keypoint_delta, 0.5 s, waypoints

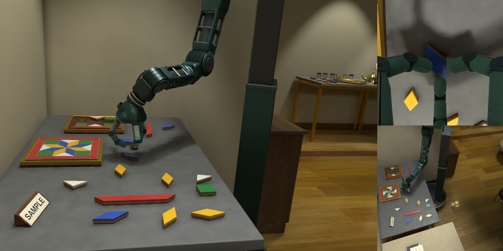R -166 385 1064, 0 100 0, 100 0 -3, 25, tips 0 -21 136, 18 10 136, -18 10 136. Base. Camera 419, 2 27 96, 100 -7 0

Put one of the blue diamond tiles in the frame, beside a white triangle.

R499501499480500502519500499t500489500i510505500m490505500 B500500500
